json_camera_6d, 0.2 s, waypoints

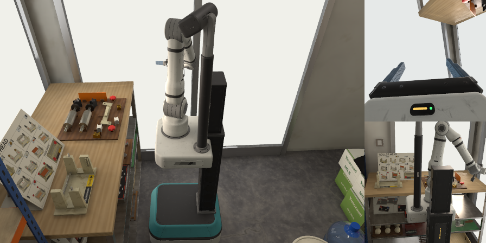R -112 -384 1786, -73 -19 66, -68 36 -64, 110. Base. Camera 1099, 1 -78 -62
{"arm": {"position": [-0.112, -0.384, 1.786], "rotation": [0.116, 0.914, 0.389, -0.679, 0.359, -0.641], "gripper": 0.110}, "base": [0.000, 0.000, 0.000]}

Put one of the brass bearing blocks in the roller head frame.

{"arm": {"position": [-0.109, -0.385, 1.789], "rotation": [0.114, 0.915, 0.387, -0.679, 0.356, -0.642], "gripper": 0.110}, "base": [0.001, 0.000, 0.014]}
